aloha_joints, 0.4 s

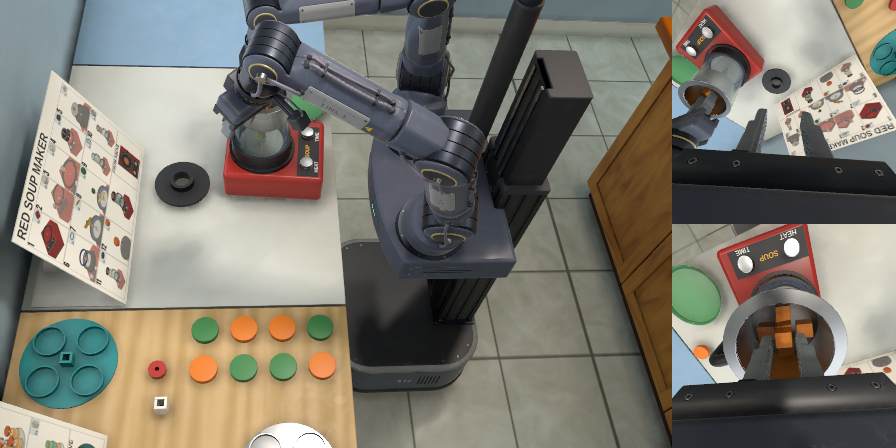R joints 108 -41 112 82 18 84 23, 440 -55 1128, 0 0 -100, 27 96 0, 27. L joints -8 16 16 57 -15 97 -28, 482 178 1300, 24 -24 -94, 71 71 0, 38. Torso joints 520. Base. Camera 442 945 2168, -11 -54 -83, -99 6 9
[-0.139, 0.276, 0.276, 0.986, -0.257, 1.692, -0.489, 0.35, 1.889, -0.713, 1.959, 1.424, 0.306, 1.467, 0.395, 0.24, 0.520, 0.000, 0.000, 0.000]

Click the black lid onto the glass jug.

[-0.178, 0.378, 0.269, 1.100, -0.301, 1.518, -0.414, 0.69, 1.881, -0.642, 1.917, 1.337, 0.251, 1.594, 0.381, 0.24, 0.520, 0.000, 0.000, 0.000]
